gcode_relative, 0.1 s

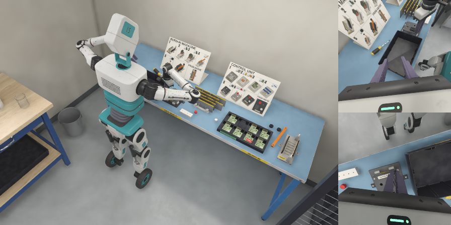R 353 -162 77, 0 0 -100, 40 92 0, 8. L 366 159 251, 33 -47 -82, -82 -57 0, 48. Base. Camera -896 -994 1505, 57 36 -74, 57 -82 4

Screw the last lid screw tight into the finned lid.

T1 G91 G1 X0.0 Y0.0 Z-1.3 A0.0 B0.0 C0.0 S0.0
